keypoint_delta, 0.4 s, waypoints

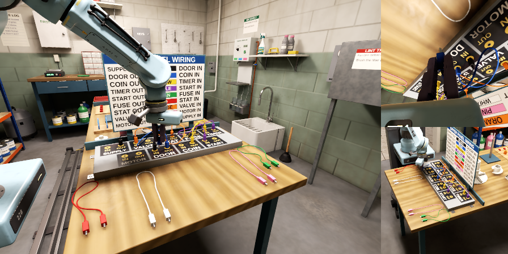R -102 231 519, -1 100 -1, -97 0 24, 11. Base. Camera 358, 0 35 94, 100 -1 0

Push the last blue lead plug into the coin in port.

R540520551508473618528472609 B500500500
